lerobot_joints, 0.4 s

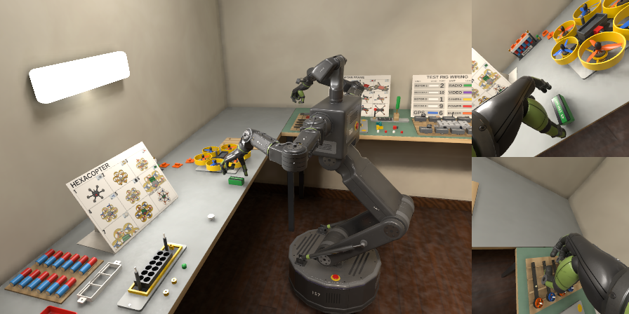R joints 91 86 -63 124 75 -92 54, 398 -393 1010, 1 0 -100, 94 -34 1, 11, tips 17 29 106, 18 65 108, 6 44 74, -10 40 66, -21 39 59. L joints 90 103 -89 133 65 -64 48, 356 409 882, -1 0 -100, -98 -20 1, 93, tips 15 7 124, 23 -101 125, 6 -101 126, -10 -40 66, -22 -39 60. Torso joints 316. Base. Camera -508 1590 1590, 54 -75 -39, -83 -56 -8
{"right_j1.pos": 91.0, "right_j2.pos": 85.9, "right_j3.pos": -62.8, "right_j4.pos": 124.0, "right_j5.pos": 74.6, "right_j6.pos": -92.2, "right_j7.pos": 54.2, "right_grip.pos": 11, "right_thumb_x.pos": 17.4, "right_thumb_y.pos": 28.9, "right_thumb_z.pos": 106.4, "right_index_x.pos": 17.7, "right_index_y.pos": 65.1, "right_index_z.pos": 107.8, "right_middle_x.pos": 5.8, "right_middle_y.pos": 43.9, "right_middle_z.pos": 73.8, "right_ring_x.pos": -9.7, "right_ring_y.pos": 40.0, "right_ring_z.pos": 66.0, "right_little_x.pos": -21.2, "right_little_y.pos": 38.7, "right_little_z.pos": 59.2, "left_j1.pos": 90.0, "left_j2.pos": 102.7, "left_j3.pos": -89.0, "left_j4.pos": 132.9, "left_j5.pos": 64.6, "left_j6.pos": -64.3, "left_j7.pos": 47.5, "left_grip.pos": 97, "left_thumb_x.pos": 14.9, "left_thumb_y.pos": 7.3, "left_thumb_z.pos": 124.1, "left_index_x.pos": 23.5, "left_index_y.pos": -100.9, "left_index_z.pos": 125.5, "left_middle_x.pos": 6.2, "left_middle_y.pos": -100.8, "left_middle_z.pos": 125.5, "left_ring_x.pos": -9.9, "left_ring_y.pos": -40.0, "left_ring_z.pos": 65.9, "left_little_x.pos": -21.6, "left_little_y.pos": -38.8, "left_little_z.pos": 59.7, "t1.pos": 315.8, "forward.pos": 0.0, "left.pos": 0.0, "turn_left.pos": 0.0}

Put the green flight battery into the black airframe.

{"right_j1.pos": 91.0, "right_j2.pos": 86.0, "right_j3.pos": -62.8, "right_j4.pos": 124.0, "right_j5.pos": 74.6, "right_j6.pos": -92.2, "right_j7.pos": 54.2, "right_grip.pos": 11, "right_thumb_x.pos": 17.4, "right_thumb_y.pos": 28.7, "right_thumb_z.pos": 106.5, "right_index_x.pos": 17.1, "right_index_y.pos": 64.6, "right_index_z.pos": 107.6, "right_middle_x.pos": 5.7, "right_middle_y.pos": 43.9, "right_middle_z.pos": 73.2, "right_ring_x.pos": -9.7, "right_ring_y.pos": 39.9, "right_ring_z.pos": 65.7, "right_little_x.pos": -21.0, "right_little_y.pos": 38.7, "right_little_z.pos": 59.3, "left_j1.pos": 85.9, "left_j2.pos": 102.2, "left_j3.pos": -93.8, "left_j4.pos": 132.6, "left_j5.pos": 57.3, "left_j6.pos": -58.2, "left_j7.pos": 51.6, "left_grip.pos": 97, "left_thumb_x.pos": 14.9, "left_thumb_y.pos": 7.0, "left_thumb_z.pos": 124.7, "left_index_x.pos": 23.4, "left_index_y.pos": -101.1, "left_index_z.pos": 125.4, "left_middle_x.pos": 6.1, "left_middle_y.pos": -101.0, "left_middle_z.pos": 125.5, "left_ring_x.pos": -10.0, "left_ring_y.pos": -39.9, "left_ring_z.pos": 66.0, "left_little_x.pos": -21.3, "left_little_y.pos": -38.7, "left_little_z.pos": 59.7, "t1.pos": 315.8, "forward.pos": 0.0, "left.pos": 0.0, "turn_left.pos": 0.0}
